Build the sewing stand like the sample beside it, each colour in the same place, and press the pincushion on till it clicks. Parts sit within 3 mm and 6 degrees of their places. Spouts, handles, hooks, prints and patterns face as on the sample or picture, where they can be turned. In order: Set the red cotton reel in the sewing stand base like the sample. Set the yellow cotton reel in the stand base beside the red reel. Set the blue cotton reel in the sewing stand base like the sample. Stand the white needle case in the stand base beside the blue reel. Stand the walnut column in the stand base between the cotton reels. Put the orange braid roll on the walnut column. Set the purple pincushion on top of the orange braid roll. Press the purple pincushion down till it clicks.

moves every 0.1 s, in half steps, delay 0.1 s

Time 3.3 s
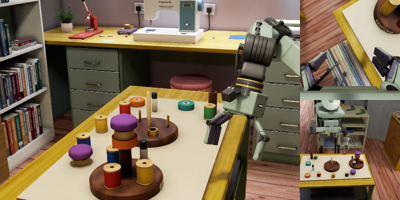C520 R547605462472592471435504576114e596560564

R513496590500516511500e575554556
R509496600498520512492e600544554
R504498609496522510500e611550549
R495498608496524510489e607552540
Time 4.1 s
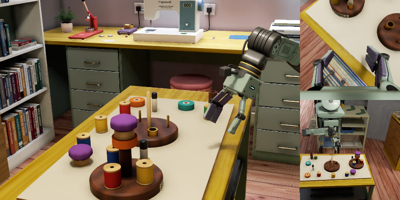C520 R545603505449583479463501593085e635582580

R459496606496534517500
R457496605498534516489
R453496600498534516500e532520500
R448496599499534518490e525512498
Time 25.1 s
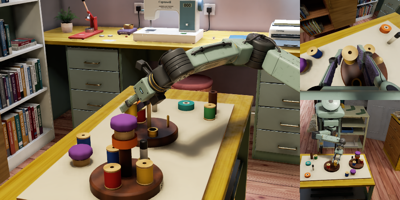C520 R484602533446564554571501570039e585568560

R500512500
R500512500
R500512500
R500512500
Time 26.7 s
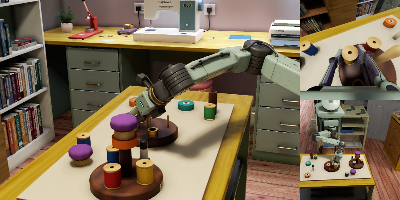C520 R484612533446564554571501570039e584573561

R500506500
R500504500
hold
hold
R500504500500500500510
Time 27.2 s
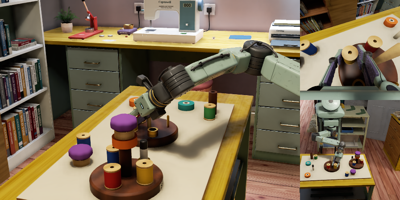C520 R484613533446564554571500570039e584573561

Re502492499
hold
hold
R502496499
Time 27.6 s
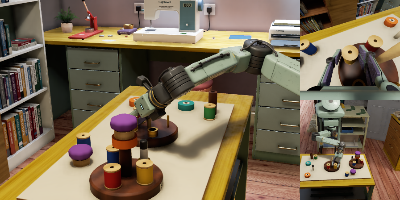C520 R484613533446564555571501570049e584572560

R507482495
R511464489
R511446480499500498500
R505438474498502496504
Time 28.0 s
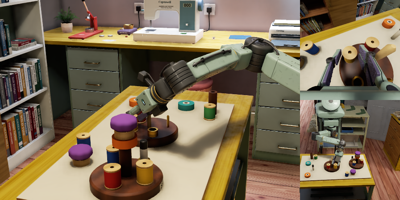C520 R486607530446564554571500570049e584569560

R484446468495502493500
R459462463492502490508
R434478456488502486500
R421490450483502485503
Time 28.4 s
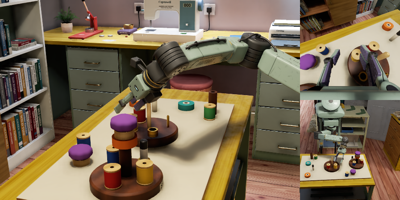C520 R478598523452571551572499569057e575566551

R418502449482500484500
R421512450482500484500
R430524457483502485500
R442534464486502488500
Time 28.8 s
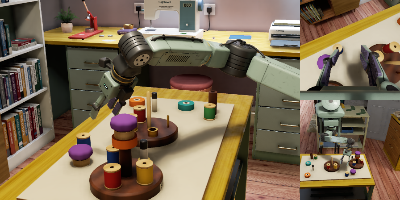C520 R462600512462583541573499568060e561569533

R455540475491500493500e468518448
R465540484494500496500e478516464
R477534492497500497500
R486526497
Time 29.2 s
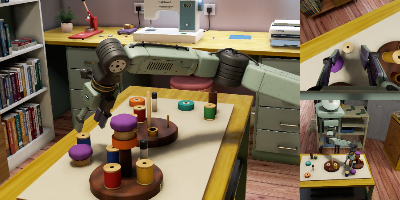C520 R455607508467587537573499568060e555573524

R490516502
R493510505
hold
hold
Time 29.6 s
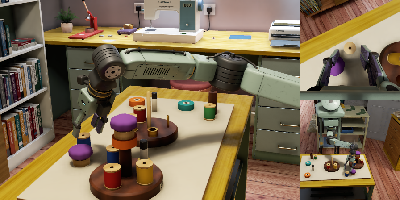C520 R453610509467587537573499568060e554574523

hold
R496514506498500501500
R491526510
R488536514
R488534512
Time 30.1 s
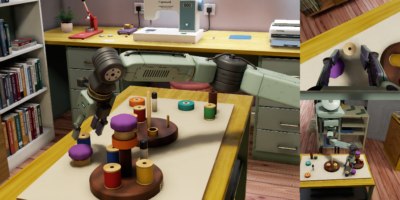C520 R452613510466587536573500568060e554577524

R489530511
R490522508
R493512505499500503500
R497506503
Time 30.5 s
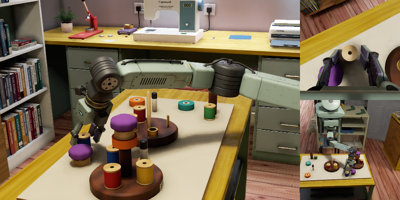C520 R450619512466587536573500568060e553579524

R499504503
R500502500
hold
R500500500500500500475
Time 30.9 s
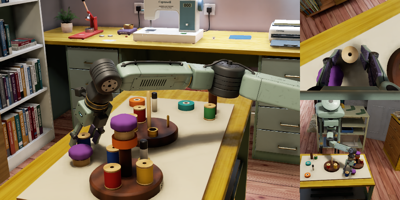C520 R449619513465587536573501568060e554580524

hold
R500500500
hold
hold
